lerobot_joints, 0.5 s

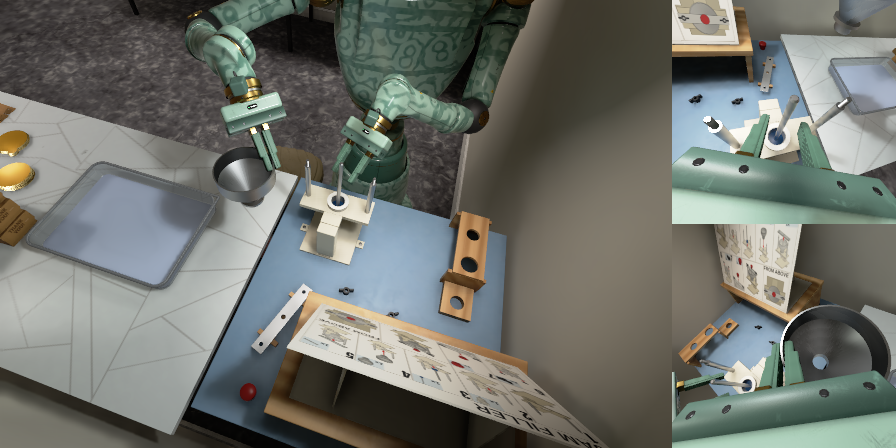R joints 54 64 -32 108 95 -73 -155, 569 -315 368, 67 37 -64, 48 -88 0, 5. L joints 46 -6 -59 99 37 -92 -123, 478 -164 243, 59 -49 -64, -64 -77 0, 40. Torso joints 350. Base. Camera 1012 -210 875, -52 4 -85, -1 100 5
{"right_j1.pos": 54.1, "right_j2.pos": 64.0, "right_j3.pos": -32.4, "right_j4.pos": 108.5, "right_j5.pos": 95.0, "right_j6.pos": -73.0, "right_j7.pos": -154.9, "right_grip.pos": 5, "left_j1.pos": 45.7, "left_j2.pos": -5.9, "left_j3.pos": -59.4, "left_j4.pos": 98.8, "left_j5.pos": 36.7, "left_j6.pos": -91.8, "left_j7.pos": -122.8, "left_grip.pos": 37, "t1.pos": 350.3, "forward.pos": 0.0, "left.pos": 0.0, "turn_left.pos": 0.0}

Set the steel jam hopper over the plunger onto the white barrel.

{"right_j1.pos": 57.7, "right_j2.pos": 62.9, "right_j3.pos": -34.7, "right_j4.pos": 115.2, "right_j5.pos": 90.9, "right_j6.pos": -77.8, "right_j7.pos": -142.2, "right_grip.pos": 0, "left_j1.pos": 50.7, "left_j2.pos": -7.3, "left_j3.pos": -49.7, "left_j4.pos": 101.8, "left_j5.pos": 46.9, "left_j6.pos": -104.6, "left_j7.pos": -122.6, "left_grip.pos": 37, "t1.pos": 350.3, "forward.pos": -0.1, "left.pos": 0.1, "turn_left.pos": 0.0}
